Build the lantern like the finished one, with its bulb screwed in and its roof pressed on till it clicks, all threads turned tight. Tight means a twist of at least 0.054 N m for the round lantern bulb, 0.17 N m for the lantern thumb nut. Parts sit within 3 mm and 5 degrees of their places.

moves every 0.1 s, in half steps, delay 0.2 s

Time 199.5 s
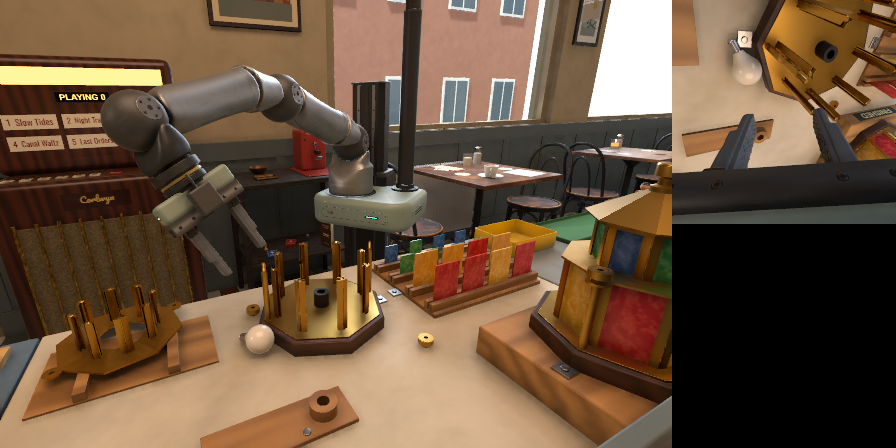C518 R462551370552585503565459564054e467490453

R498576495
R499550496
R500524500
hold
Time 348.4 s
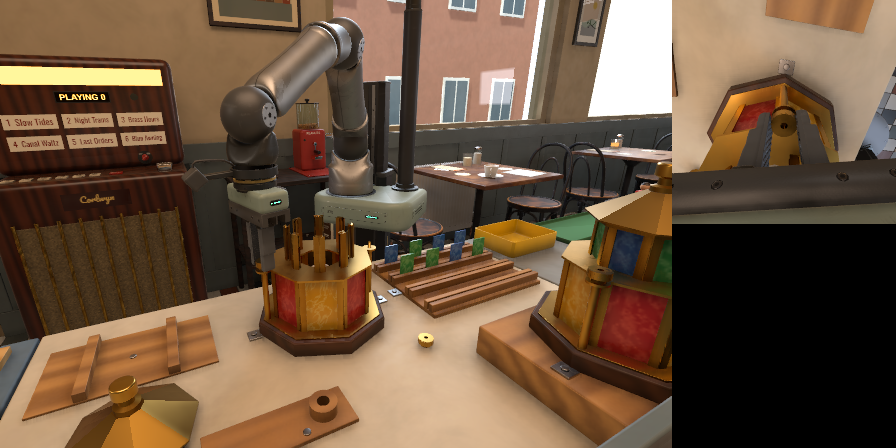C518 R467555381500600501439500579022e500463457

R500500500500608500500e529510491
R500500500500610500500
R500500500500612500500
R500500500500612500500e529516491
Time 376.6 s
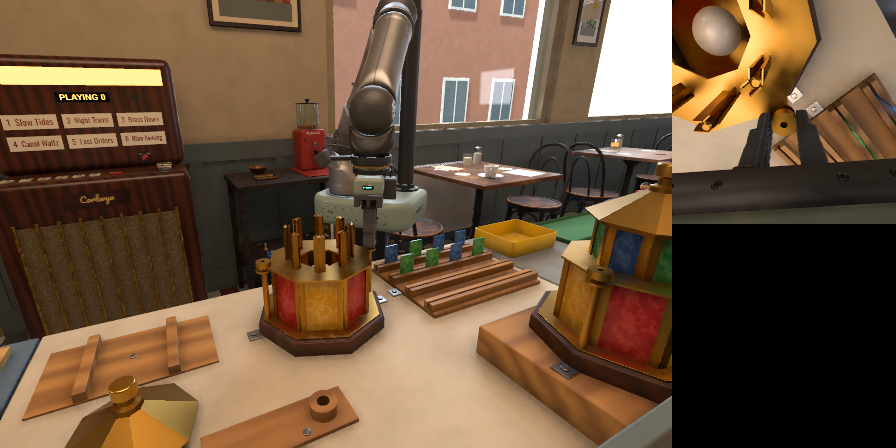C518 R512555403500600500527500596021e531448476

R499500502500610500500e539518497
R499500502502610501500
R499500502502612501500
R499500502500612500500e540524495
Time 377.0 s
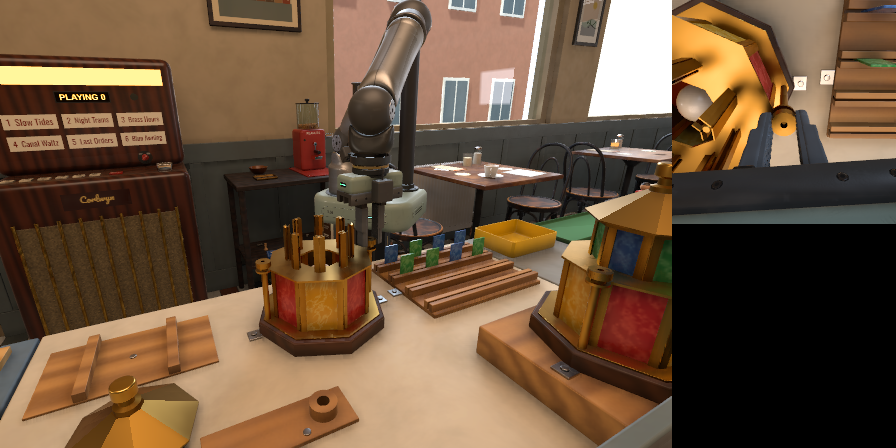C518 R512555403500600500590500543021e540451476

R499500502500612500500
R501500503500610500500e540530495
R501500503500610500500
R502500501500610500500
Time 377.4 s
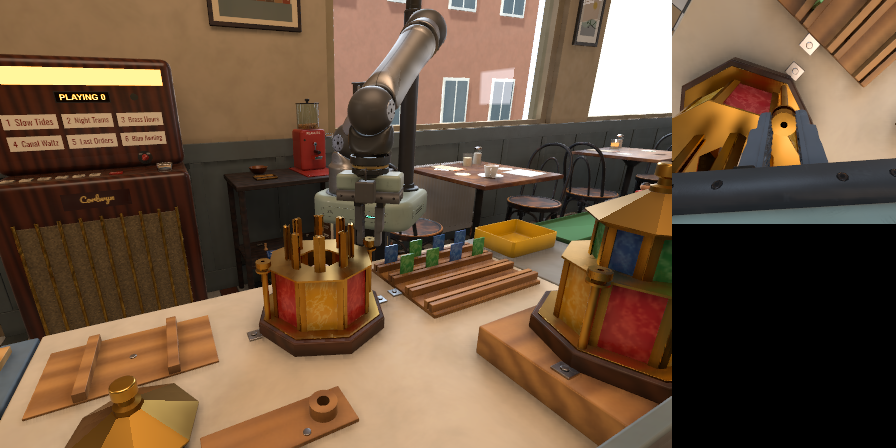C518 R512555403500600500592500460021e548456475

R502500501500612500500e534534493
R502500501500612500500
R502500501500612500500e534536493
R502500501500610500500
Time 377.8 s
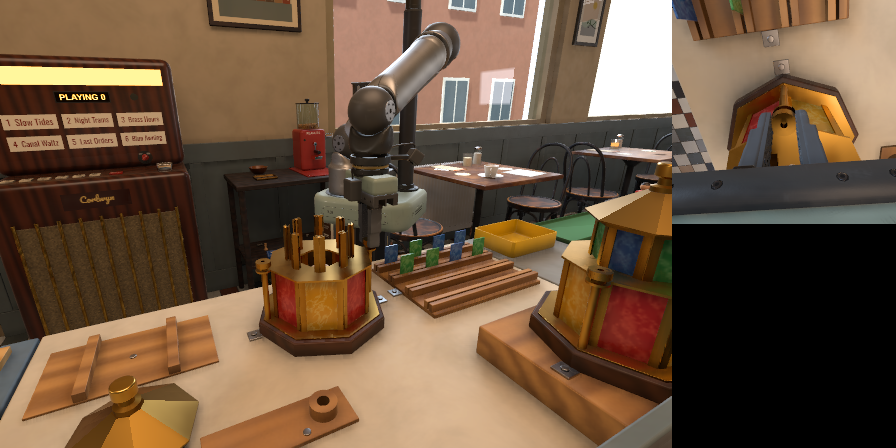C518 R512555403500600500530500405021e556463474

R502500501500610500500e528538493
R502500501501608498500
R502500501500590500500
R502500501500566500500e516524497
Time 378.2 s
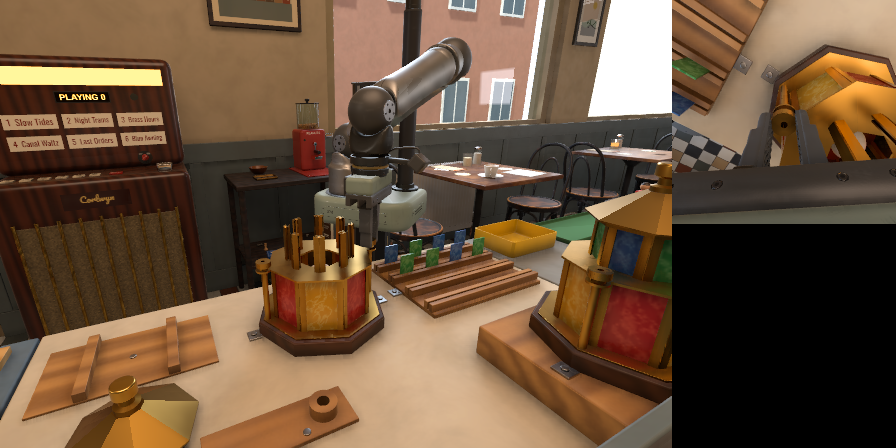C518 R512555403500600500448500414021e563471473

R503500499500536500500
R503500499500512500500
hold
hold
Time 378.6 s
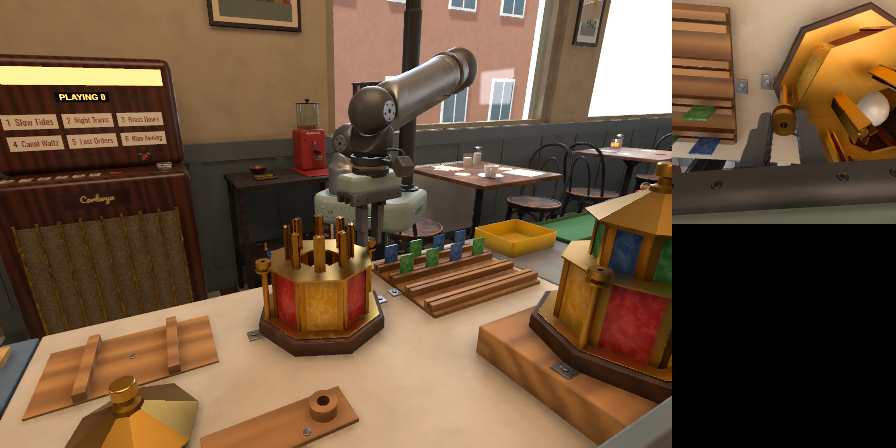C518 R512555403500600500418500443021e566476472

R500500500500500500500
hold
hold
hold
R500500500500500500500
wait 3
R500500500500500500510
hold
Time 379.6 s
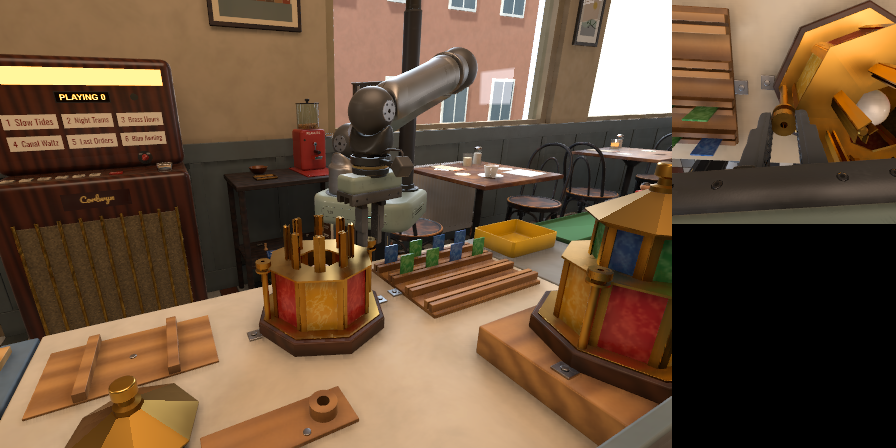C518 R512555403500600500417500444021e566476472

hold
hold
R500500500500492500500
R500500500500468500500
R500500500500444500500
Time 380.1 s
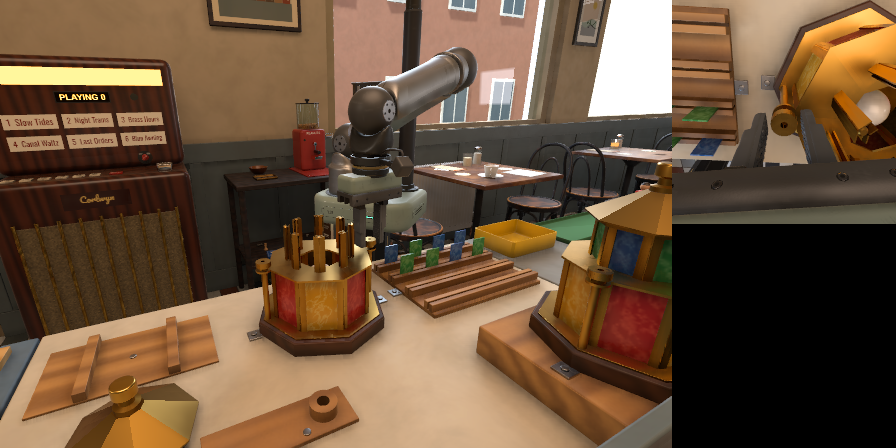C518 R512555403500600500417500444031e566476472

R502500501500416500500e483476505
R500500500500398500500
R500500500500390500500e473466505
R500500500501388498500
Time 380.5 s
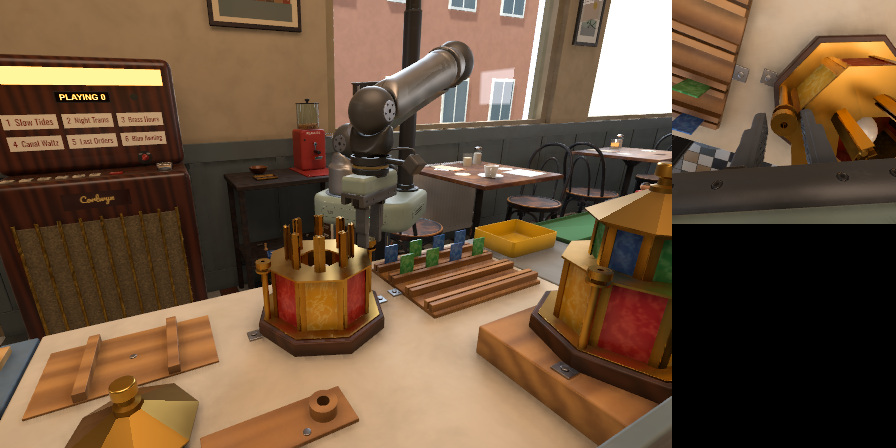C518 R512555403500600500447500415031e564472473

R502500501501390498500e469466504
R500500500500390500500
R500500500500388500500e468470506
R500500500500388500500
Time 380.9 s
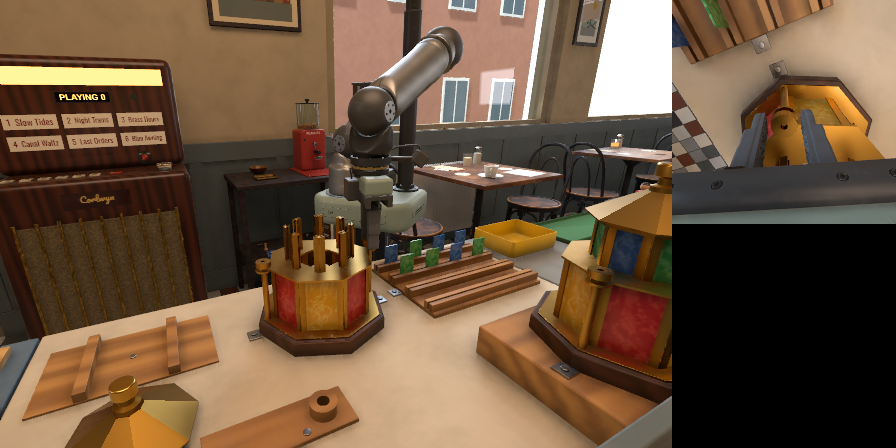C518 R512555403501600500529500404031e557464474

R500500500500390500500
R500498500500390500500e464472504
R498498499500390500500
R500500500500388500500e465478502
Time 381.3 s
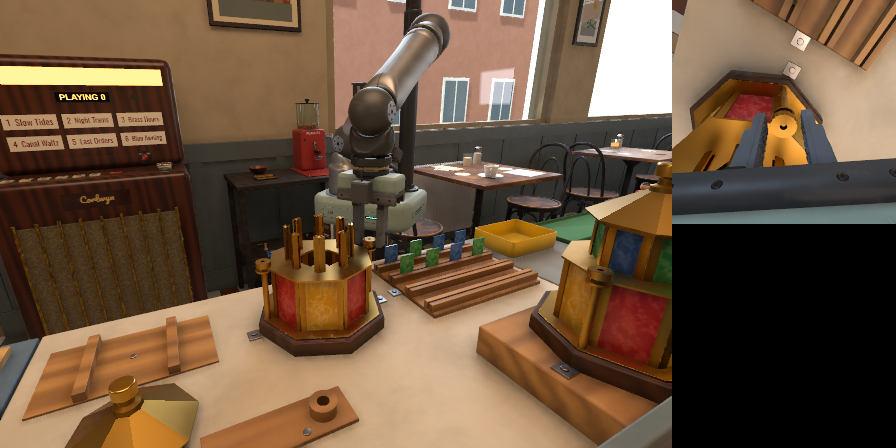C518 R512555403500600500591500459031e549457475

R500500500500388500500
R500500500500390500500
R498500499500390500500e463482502
R500500500500388500500
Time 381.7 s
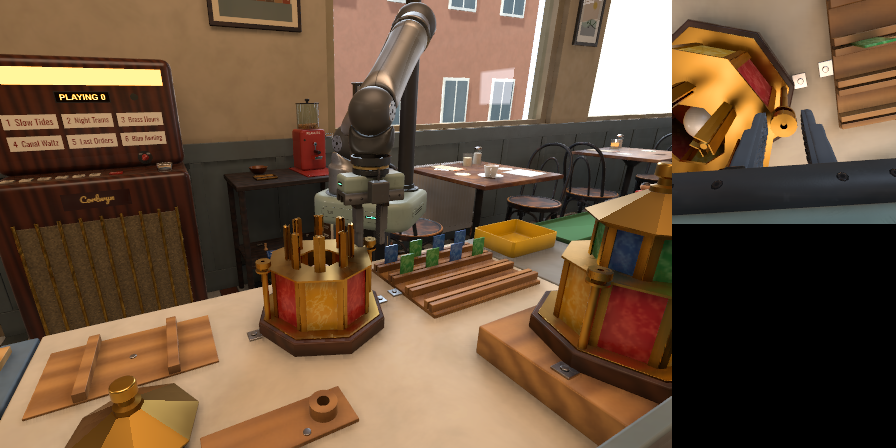C518 R512555403500600500591500542031e541452476

R502500501500388500500e465486502
R497500501500390500500
R500500500500390500500
R500500500500390500500e468490499
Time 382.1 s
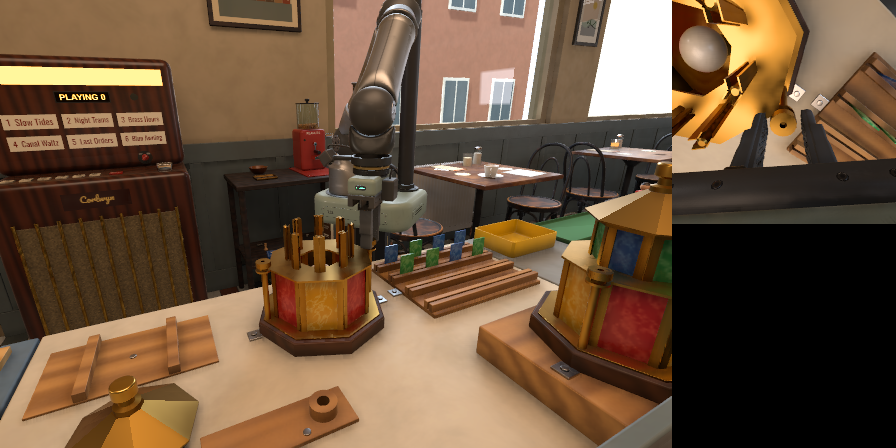C518 R512555403500600500528500596031e533448476

R500500500500390500500
R502500501500394500500
R498500499500412500500e475496499
R500500500500436500500
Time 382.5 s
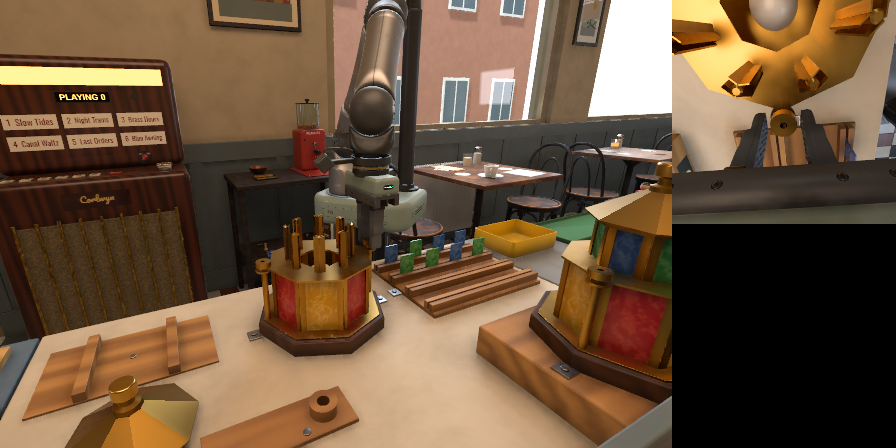C518 R512555403499600500447500585031e525446477

R502500501500466500500
hold
hold
R500500500500502500469
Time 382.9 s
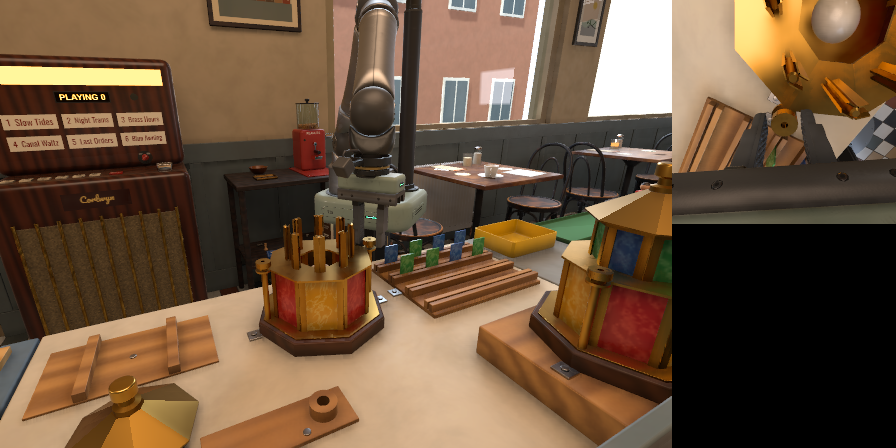C518 R512555403500600500413500549031e521445477

hold
hold
hold
hold
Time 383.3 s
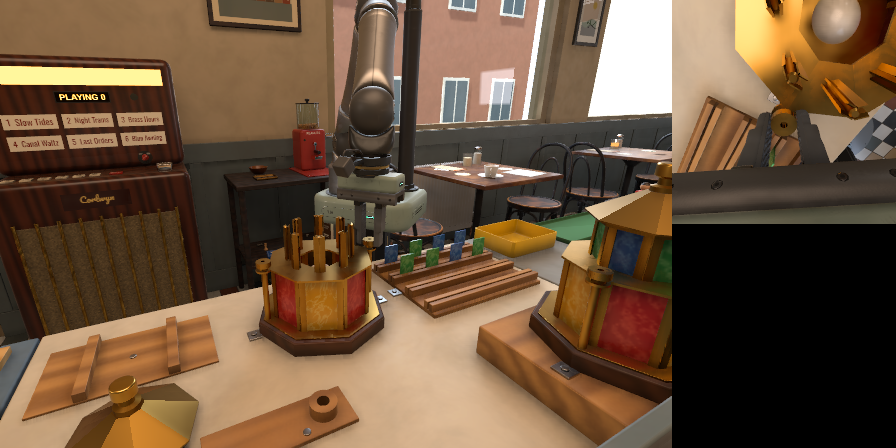C518 R512555403499600500413500549023e521445477

R500500500500516500500
R500500500500542500500
R500500500500570500500e522506497
R500502500500594500500
R500502500500606500500e535510498
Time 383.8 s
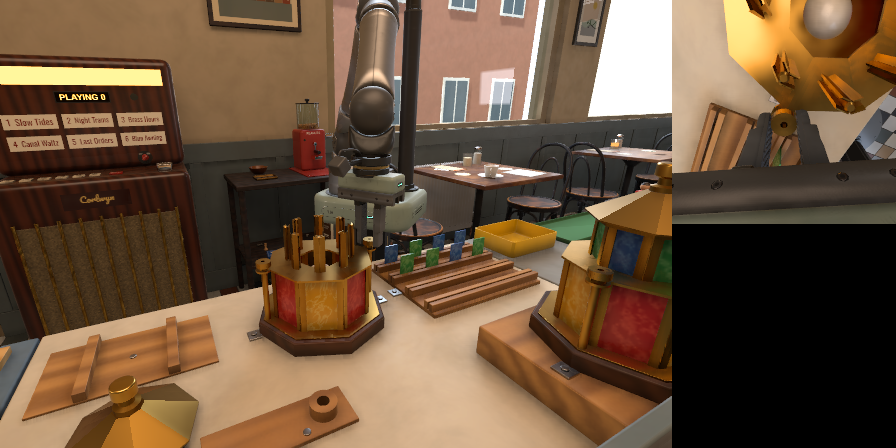C518 R512555403500600500421500562022e522445477

R500502500500610500500
R500502500500612500500
R500502500500612500500e537514498
R499502502500612500500
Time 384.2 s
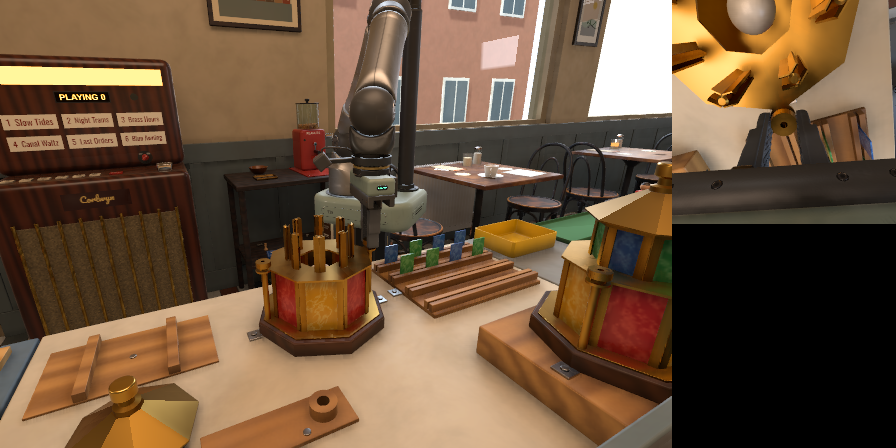C518 R512555403500600500487500599022e529447477

R499502502500612500500e539516497
R499502502500610500500
R499502502500610500500e539520497
R499502502500612500500
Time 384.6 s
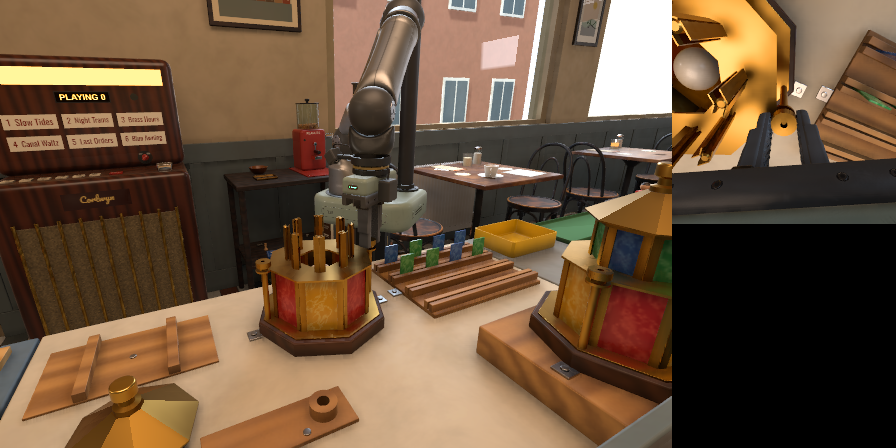C518 R512555403500600500566500575022e537450476

R499502502500612500500e542526496
R499502502502610501500
R501502503502610501500
R501502503500612500500e540530495
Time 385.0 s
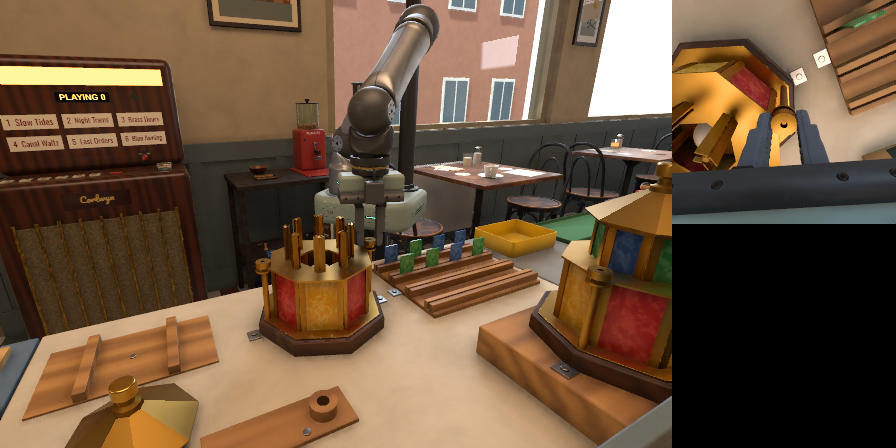C518 R512555403500600500600500499022e545455476

R501502503500612500500
R502502501500612500500
R502502501500612500500e536536494
R502502501500612500500
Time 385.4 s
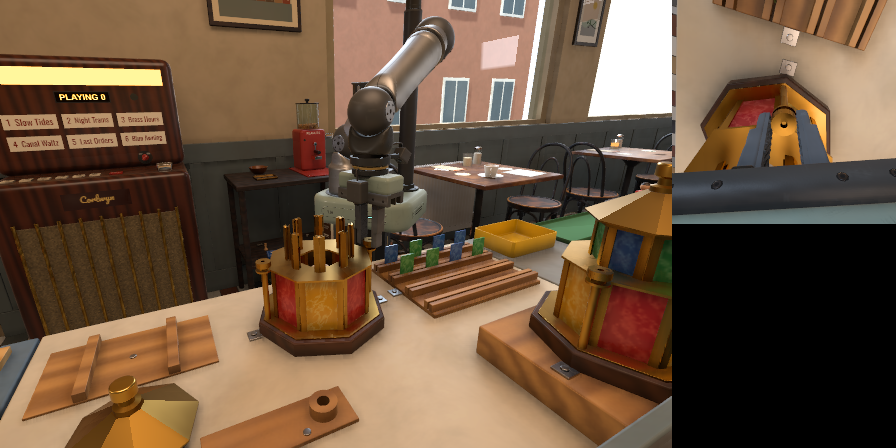C518 R512555403500600500565500424022e554461475

R502502501500610500500e532538494
R502502501500610500500
R502502501500610500500e528538493
R502502501500598500500
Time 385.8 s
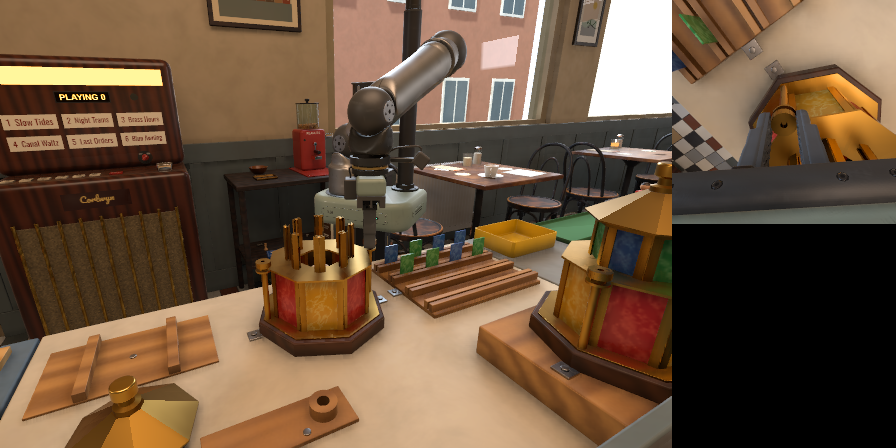C518 R512555403500600500486500401022e561468474

R503500499500578500500
R503500499500548500500e510518495
R503500499500520500500
hold
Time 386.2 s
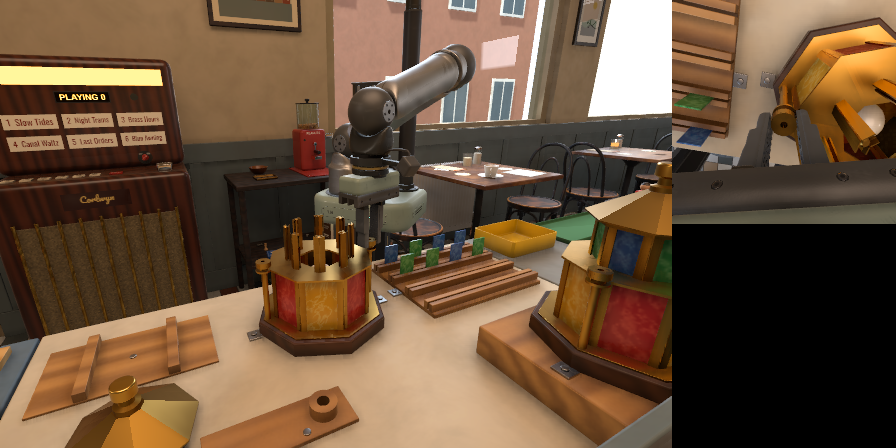C518 R512555403500600500423500436022e566475473

hold
R500500500500500500500
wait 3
R500500500500500500510
R500500500500500500508
